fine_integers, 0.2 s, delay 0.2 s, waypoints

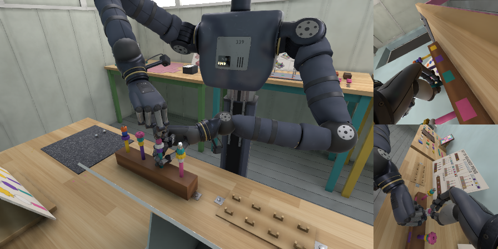R 515 -79 152, 5 4 -100, 48 88 6, 4, tips 15 37 124, 24 56 125, 7 57 125, -10 43 56, -22 42 51. L 523 -74 66, 96 -12 -25, 12 99 0, 0, tips 14 -39 123, 25 -54 125, 5 -49 125, -10 -43 56, -22 -42 51. Base. Camera 885 204 407, -79 -41 -46, -45 89 -3
51500,-7909,15162,7644,30022,827,396,1472,3724,12401,2364,5576,12504,659,5664,12517,-996,4293,5584,-2193,4214,5079,52308,-7406,6579,1069,18247,-866,0,1448,-3915,12319,2463,-5401,12545,480,-4899,12452,-1004,-4341,5573,-2192,-4210,5084,0,0,0

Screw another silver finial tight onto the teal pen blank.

51348,-7747,15329,6191,30255,781,585,1471,3543,12412,2383,5723,12508,671,5809,12517,-1006,4317,5563,-2143,4176,5076,51605,-7377,6577,1114,18311,-816,0,1920,-7211,10571,1735,-2935,11158,504,-3705,11730,-1015,-4368,5551,-2130,-4120,5142,-3,1,2
